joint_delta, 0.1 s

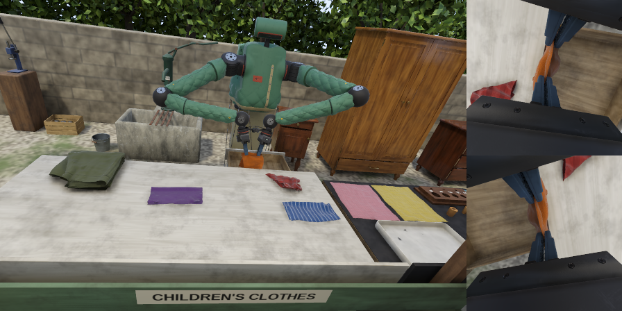R joints 58 53 -83 130 52 -71 -14, 587 -132 888, 24 23 -94, 97 0 25, 5. L joints 91 26 -118 123 54 -57 18, 586 -54 887, 24 -23 -94, -97 0 -25, 3. Torso joints 760. Base. Camera 1838 -406 1565, -86 14 -48, 9 99 12

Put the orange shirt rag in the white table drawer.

R479498491491460517503502 L478496491490461496510497 B500500500
